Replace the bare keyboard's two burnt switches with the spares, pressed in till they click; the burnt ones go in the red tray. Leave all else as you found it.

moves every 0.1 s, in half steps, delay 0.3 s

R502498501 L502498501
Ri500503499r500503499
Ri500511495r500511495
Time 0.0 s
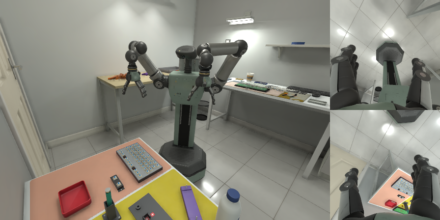C524 R449578493499600501597501477126t500425645i523574647m500574647r477574647e441508567 L557577468499600500402499522126t500576645i523426647m500426647r477426647e620504514

Ri500517491r500517491
Ri500521487r500521487
Ri500517489r500517489
Ri500511492r500511492
Ri500507494r500507494
hold
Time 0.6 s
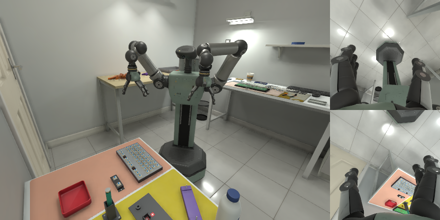C524 R449578493500600501597501477126t500425645i523593637m500574647r477593637e441508567 L557577467499600500402499522126t500576645i523426647m500426647r477426647e619504514

hold
Lt500492504i500504502m500504502r500504502
Lt500462511i500519507m500519507r500519507
Lt500429507i500542510m500542510r500542510
Lt500405490i500553508m500553508r500553508
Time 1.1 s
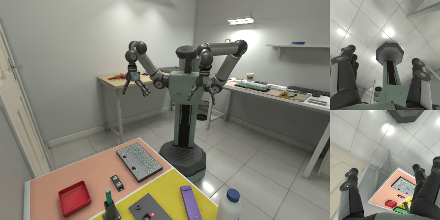C524 R449578493500600501597501477126t500424645i523602629m500574647r477602629e441508567 L557577467499600500402499522126t500576645i523426647m500426647r477426647e619504514

Lt500414476i500549502m500549502r500549502
Lt500442475i500531499m500531499r500531499
Lt500475486i500511499m500511499r500511499
Lt500489493i500501499m500509499r500501499
Lt500494495i500509491m500521490r500509491
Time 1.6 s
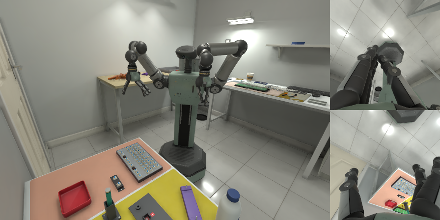C524 R449578493500600501597501477126t500424645i523602629m500574647r477602629e441508567 L557577467499600500402499522000t500486646i523481657m500475658r477481657e619504514

Lt500507499i500506474m500522473r500506474
Lt500513498i500499458m500516456r500499458
Lt500518500i500494465m500513458r500494465
Lt500518503i500492481m500517465r500492481
Li500494495m500504485r500494495
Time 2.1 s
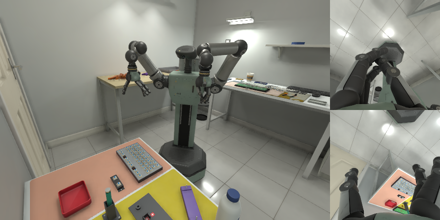C524 R449578493500600501597501477126t500424645i523602629m500574647r477602629e441508567 L557577467499600500402499522000t500483643i523499639m500474649r477499639e619504514

Lt500506501i500496497m500499495r500496497
Lt500501499i500498496m500499498r500498496
R501494503 L501494503i500499497m500500499r500499497
R501482503e499484497 L501484503t500500501e499484497
R502466504e499466497 L502468504m500501500e500468496
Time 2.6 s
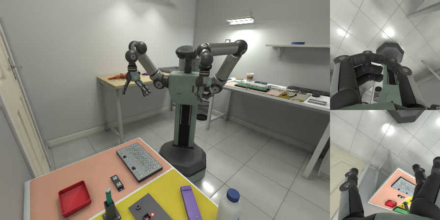C524 R449578493500600501597501477126t500424645i523602629m500574647r477602629e441508567 L557577467499600500402499522000t500500644i523490611m500487609r477490611e619504514

R503452502e502456497 L503454502e498458499
R503444502e509452496 L503444502t500499500m500501499e494454503
R502448501e507454495 L502448501t500499500e494456503
R501456503e502460497 L502456501e497460498
R502458501e500460496 L502460501e497460498
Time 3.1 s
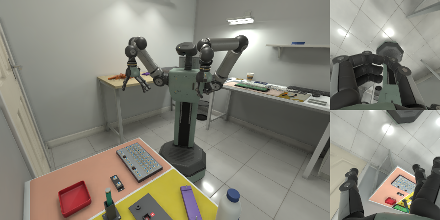C524 R449570493500600501597501477126t500424645i523602629m500574647r477602629e442502567 L557569468499600500402499522000t500501645i523489608m500488609r477489608e619498514

R502460501e500460496 L501460503e498460496
R502458501e500460496 L501458503e498460496
R502460504e498460496 L502460504e500460496
R502470504e490466497 L503472502e503464490
Re493480496 L502486501
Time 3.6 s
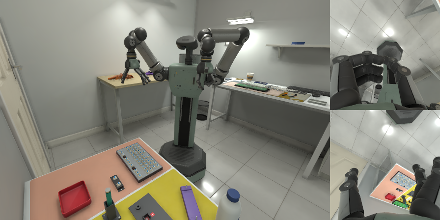C524 R449558493500600501597501477126t500424645i523602629m500574647r477602629e443490567 L557557468499600500402499522000t500500645i523489608m500488608r477489608e619486514

hold
hold
R502496501
hold
hold
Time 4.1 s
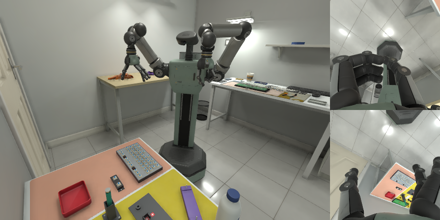C524 R449554493500600501597501477126t500424645i523602629m500574647r477602629e441483567 L557553467499600500402499522000t500500645i523489608m500488608r477489608e620479513

B503501500
B507503499
B513505498
B520506498
B526508498
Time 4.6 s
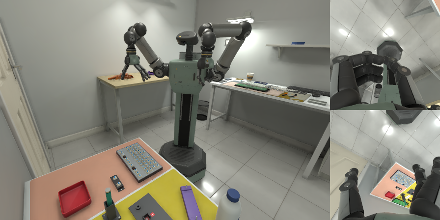C524 R449553493500600501597501477126t500424645i523602629m500574647r477602629e441483567 L557552467499600500402499522000t500500645i523489608m500488608r477489608e620479513

B531510497
B536512495
B540514495
B544515495
B547516495
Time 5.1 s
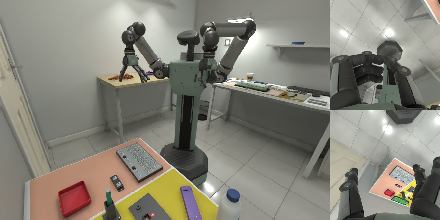C524 R450553480500600501597501476126t500424645i523602629m500574647r477602629e442483555 L557552453499600500403499523000t500500645i523489608m500488608r477489608e620479500

B551517494
B555519494
B557519494
B559520493
B561520493
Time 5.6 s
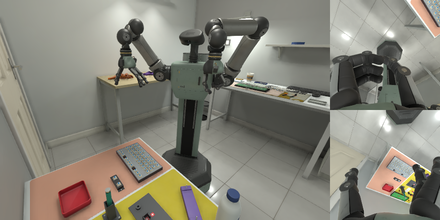C524 R450553455500600501597501474126t500424645i523602629m500574647r477602629e444483532 L557552426499600500403499525000t500500645i523489608m500488608r477489608e621479473

B561521493
B560520493
B561520493
B560520493
B558520494
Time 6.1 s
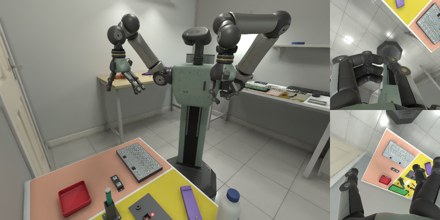C524 R450553423500600501596501472126t500424645i523602629m500574647r477602629e446483501 L556553391499600500404499528000t500500645i523489608m500488608r477489608e621479437

B556519494
B554518494
B550517494
B547516495
B543514495
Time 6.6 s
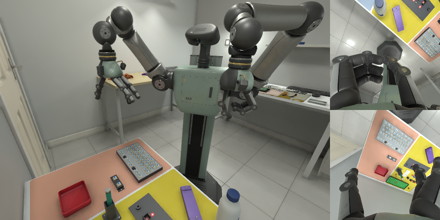C524 R449553392500600501595501469126t500424645i523602629m500574647r477602629e447483469 L554553358499600500405499530000t500500645i523489608m500488608r477489608e620479402

B539513495
B534511496
B528510497
B523508498
B517506498
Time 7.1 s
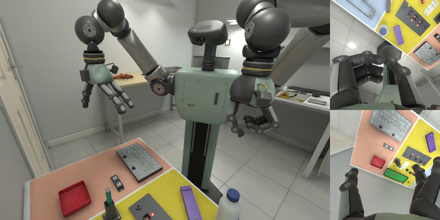C524 R447553369500600501595501468126t500424645i523602629m500574647r477602629e447483446 L552553333499600500405499532000t500500645i523489608m500488608r477489608e619479374

B512504499
hold
hold
hold
hold
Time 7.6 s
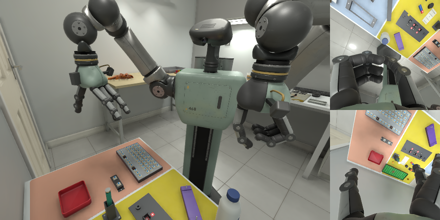C524 R447553359500600501594501467126t500424645i523602629m500574647r477602629e447483434 L551552322499600500405499532000t500500645i523489608m500488608r477489608e618479362

hold
hold
hold
hold
hold
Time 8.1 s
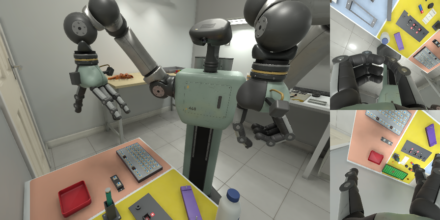C524 R447553360500600501594501467126t500424645i523602629m500574647r477602629e447483434 L551552323499600500405499532000t500500645i523489608m500488608r477489608e618479361

R503502506500498500500t500502500m500498500 L495502509499502502500
R502508508500496500500t500505500m500495500e501498505 L487506513501504503500
R502512513500494500500t500508500m500492500e500498512 L476512521501506503500
R503516518500492500500t500510500m500490500e495500516 L467516529501508505500
R504522525499490497500t500510500m500490500e486508520 L456520539500510507500
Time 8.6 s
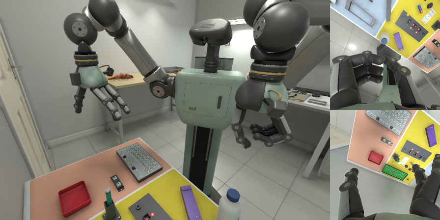C524 R447554360500600501595501468126t500426645i523602629m500572647r477602629e447483434 L550553323499600500406499533000t500500645i523489608m500488608r477489608e618479361

R504526528499486497500t500509500m500489500 L449524544501512510500
R504532533501484498500t500507499m500489499 L442528547501514510500
R504538533501484498500t500506499m500489499 L441530549501514510500
R505542535499482497500t500506500m500490500 L440532551501514510500
R506542538499480497500t500507500m500489496 L440532551503514511500
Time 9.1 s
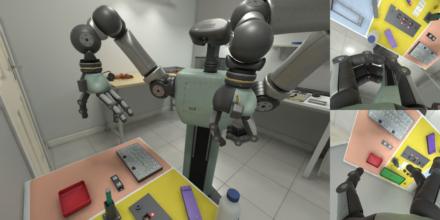C524 R447560366501600501597499478100t500439646i523602629m500557647r477602629e444484440 L538558332493600501409493542000t500500645i523489608m500488608r477489608e617482357

R504544540501480498500t500508500m500489492 L442532552503514511500
R504544537500480500500t500509500m500489488e489512526 L444532548502514513500
R507546536499480497500t500509498m500490488e489512526 L444534548500514512500
R507546536499480497500t500509495m500490492 L444534548501514510500
R505548535501480498500t500509492m500490496 L441536549501514510500
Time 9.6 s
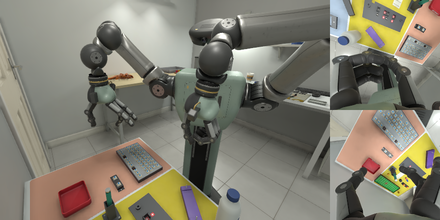C524 R448572375503600502600497495073t500448645i523602629m500539641r477602629e437490448 L521567346485599504417485553000t500500645i523489608m500488608r477489608e610487350

R504548533501480498500t500509489m500490499 L441538549503514511500e454518487
R505548531501480498500t500509487m500490499 L444538548503514511500
R506550534499480497500t500510491 L447538548500514512500
R504550533499480497500t500508495m500495500 L445538546500514512500
R503550530501480498500t500507499m500495500 L445540546503514511500
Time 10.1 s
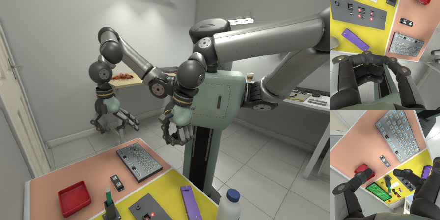C524 R449586384505600503599495515043t500463636i523602629m500523631r477602629e432496454 L504578359477597508426477564000t500500645i523489608m500488608r477489608e598491346

R504552528501480498500t500506500 L445544546503514511500
R505552526501480498500t500507501 L449544544501514510500
R504552525501480498500 L449546544501514510500
R505552524500480500500t500505500 L449548544502514513500
R504556521498480499500t500505500 L451552543502516513500
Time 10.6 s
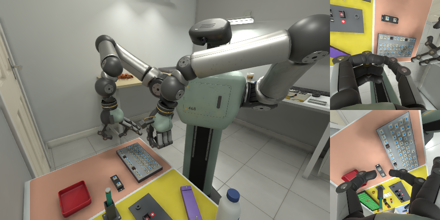C524 R450600392507600504594492533024t500474629i523602629m500515631r477602629e426504458 L488589371469594513438470572000t500500645i523489608m500488608r477489608e584498344

R503556518499480497500 L453554540501514510500
R503552515501482498500t500505499 L454556538501514510500e447538508
R502548513501484498500t500502498i500499501m500496498r500499501 L457560537501514510500
R503542511501486498500t500501500i500501500m500499500r500501500e483536490 L465562533500514512500
R503536506500486500500t500500499m500499500e483536490 L471562525501512510500
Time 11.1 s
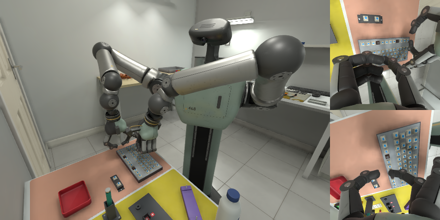C524 R450615398508600506586490550017t500481629i523602629m500515631r477602629e421512457 L474604383463591519451464580000t500500645i523489608m500488608r477489608e568508344

R502530504500488500500t500503499i500497503m500496498r500497503e489520487 L482554515502510508500
R502524504500492500500t500502500i500499501m500501500r500499501e493512489 L491544511500508507500
R503516502500494500500m500502501e495506493 L499532506500506504500
R502510501498496499500t500500501i500501499r500501499e500500496 L501522503500504504500
R502506501e499502497 L502512501
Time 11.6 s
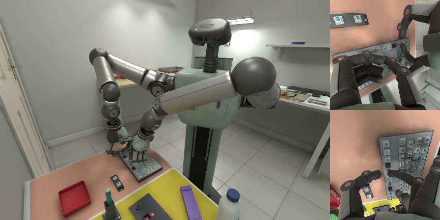C524 R450626399509599507579489561011t500483628i523602630m500511629r477602630e417519454 L465620389458588524464459584000t500500645i523489608m500488608r477489608e558520345

R502502501e498504499
Re499502497
hold
hold
hold
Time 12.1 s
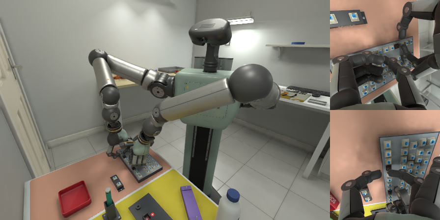C524 R451629399509599507577489563013t500484629i523602630m500514631r477602630e417521453 L464624390457587525467459585000t500500645i523489608m500488608r477489608e556524344

hold
hold
R505496503 L503498502
L505498503
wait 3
R510494503 L505490499
R515492506 L508484498
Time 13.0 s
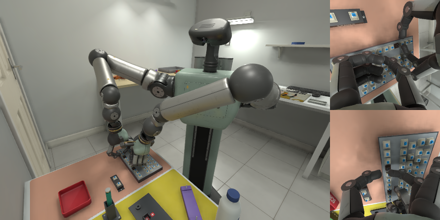C524 R451628400509599507577489563013t500484629i523602629m500514631r477602629e417520453 L465624390457587525467459585000t500500645i523489608m500488608r477489608e556524344

R517498507 L510494499
R513506505 L508510502
R508506502 L503512502
R504502500 L502506501
R502500501
hold
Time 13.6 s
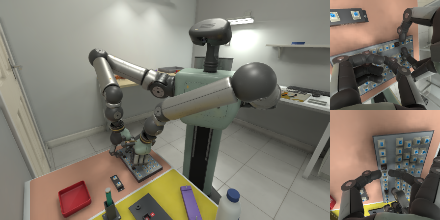C524 R454629401509599507577489563013t500484629i523602629m500514631r477602629e417520452 L466624390457587525467459585000t500500645i523489608m500488608r477489608e557524344

hold
hold
R502506501t500502500m500498500 L502506501
R502512501t500506500m500495500 L500514500
R502510501 L500516500
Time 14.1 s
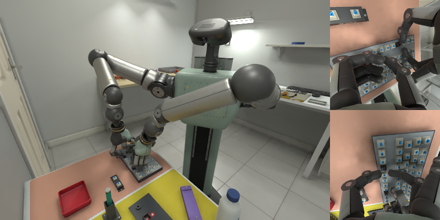C524 R454629401509599507577489563013t500484629i523602629m500514631r477602629e417520452 L466625390457587525467459585000t500500645i523489608m500488608r477489608e557524344

R502504501m500495500 L502512501
R502502501t500504500m500495500 L502506501
Rt500504500m500495500 L503504499
Rm500496500 L503506499
R502502501t500501498m500496497 L503508499
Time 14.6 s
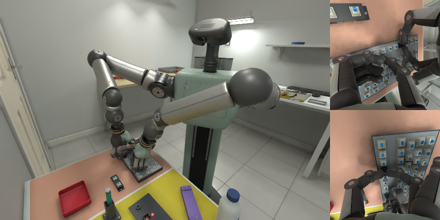C524 R454632401509599507577489563002t500489629i523602629m500509631r477602629e416521451 L466628390457587525467459585000t500500645i523489608m500488608r477489608e556526343

Rt500501498i500497502m500495496r500497502 L503510499
Ri500496504r500496503 Lt500500501
R502502501i500495504r500495504
Rt500502499m500496498
hold
